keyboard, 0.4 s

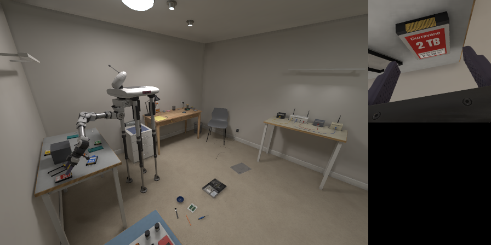R -901 725 898, -47 78 -42, 67 0 -74, 90. Base. Camera 784, 1 33 94, 100 -2 0

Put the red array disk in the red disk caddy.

> a17 f27 s16 q1
